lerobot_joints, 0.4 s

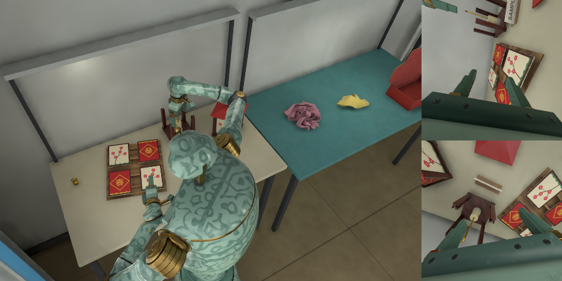R joints 58 82 -41 110 138 -131 73, 377 -454 260, 0 0 -100, 0 100 0, 110. L joints 41 24 -86 123 -5 -52 -18, 345 -110 148, 55 -79 -26, -15 22 -96, 64. Torso joints 388. Base. Camera -204 544 1445, 24 -60 -77, -91 -41 3
{"right_j1.pos": 58.4, "right_j2.pos": 82.3, "right_j3.pos": -40.8, "right_j4.pos": 110.0, "right_j5.pos": 137.5, "right_j6.pos": -130.7, "right_j7.pos": 73.1, "right_grip.pos": 100, "left_j1.pos": 40.6, "left_j2.pos": 24.2, "left_j3.pos": -85.9, "left_j4.pos": 123.4, "left_j5.pos": -5.1, "left_j6.pos": -52.3, "left_j7.pos": -17.6, "left_grip.pos": 58, "t1.pos": 388.0, "forward.pos": 0.0, "left.pos": 0.0, "turn_left.pos": 0.0}

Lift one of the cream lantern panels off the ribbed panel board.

{"right_j1.pos": 58.4, "right_j2.pos": 82.3, "right_j3.pos": -40.8, "right_j4.pos": 110.0, "right_j5.pos": 137.5, "right_j6.pos": -130.7, "right_j7.pos": 73.1, "right_grip.pos": 100, "left_j1.pos": 34.7, "left_j2.pos": 25.3, "left_j3.pos": -86.2, "left_j4.pos": 117.5, "left_j5.pos": -16.5, "left_j6.pos": -44.7, "left_j7.pos": -15.5, "left_grip.pos": 58, "t1.pos": 388.0, "forward.pos": 0.0, "left.pos": 0.0, "turn_left.pos": 0.0}
